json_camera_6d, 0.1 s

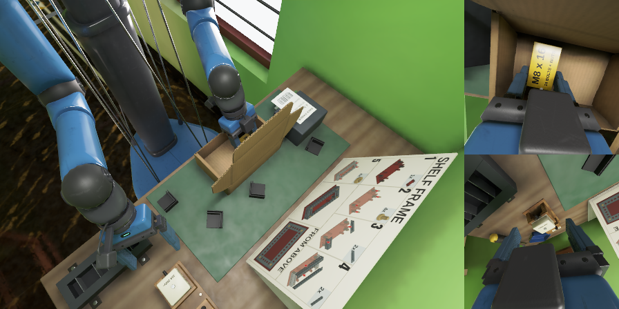R -172 215 583, 32 73 61, 91 -41 1, 94. L 42 -37 791, 27 60 75, -71 65 -27, 55. Base. Camera 730, 1 -43 -90
{"right": {"position": [-0.172, 0.215, 0.583], "rotation": [-0.258, -0.551, 0.793, 0.912, -0.410, 0.011], "gripper": 0.094}, "left": {"position": [0.042, -0.037, 0.791], "rotation": [0.653, 0.457, -0.604, -0.707, 0.654, -0.269], "gripper": 0.055}, "base": [0.000, 0.000, 0.000]}

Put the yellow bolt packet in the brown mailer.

{"right": {"position": [-0.172, 0.215, 0.583], "rotation": [-0.258, -0.551, 0.794, 0.912, -0.410, 0.011], "gripper": 0.094}, "left": {"position": [0.042, -0.038, 0.790], "rotation": [0.652, 0.457, -0.605, -0.707, 0.654, -0.269], "gripper": 0.064}, "base": [0.000, 0.000, 0.000]}
